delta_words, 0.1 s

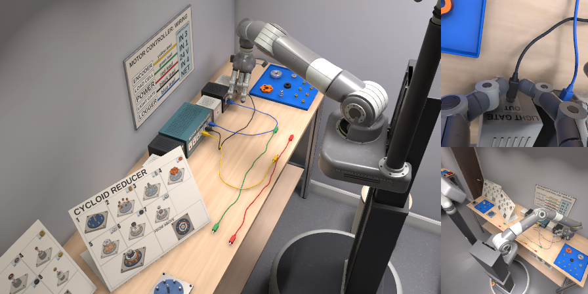R 81 1285 1795, -10 98 -16, -26 -18 -95, 11, tips 0 -20 176, 30 95 176, 0 15 178, -30 96 176. Camera 1346, -1 68 74, 100 1 0

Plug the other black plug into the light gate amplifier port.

R left 1 near 1 tipaway 0 open 2t500499500i500501500m500501500r500500500
